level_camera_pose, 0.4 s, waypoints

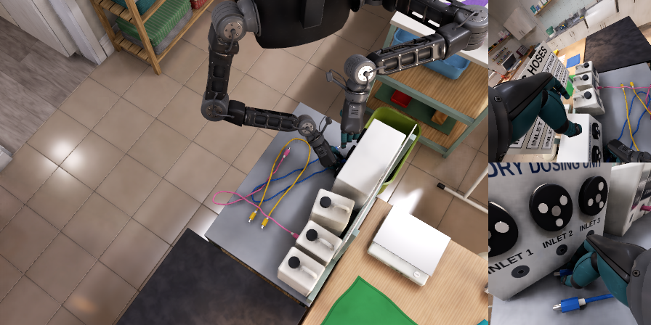R 307 1624 685, 65 76 6, 10 -1 -100, 8, tips 16 30 125, 15 62 126, 6 44 74, -10 40 66. L 247 1232 609, 0 100 -1, 9 1 100, 42, tips 15 -8 124, 15 -85 125, 6 -44 74, -10 -40 66. Base. Camera 1638, -5 92 39, 100 5 0
R577906421565576506510499400008t500500500i500500500m500500500r500500500 L562808402500600499509501600042t500500500i500500500m500500500r500500500 B500500500

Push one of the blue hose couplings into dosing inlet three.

R577906421565576506510499400000t500515496i502484496m500500497r500501498 L562808402500600499509501600041
